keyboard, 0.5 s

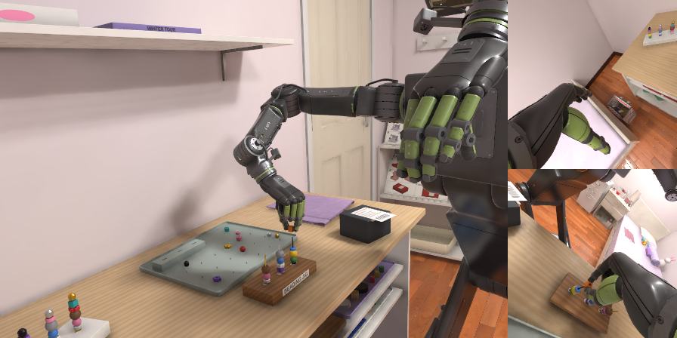R 71 376 964, 1 100 0, 83 0 -56, 3, tips 15 33 124, 16 58 126, 7 45 64, -10 41 57, -22 41 52. L 213 108 458, 0 100 0, 85 0 53, 96, tips 15 12 123, 21 -106 124, 4 -106 125, -13 -107 122, -28 -104 102. Base. Camera 511, -2 22 97, 100 7 0

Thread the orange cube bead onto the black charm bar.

R> d2 f11 x2
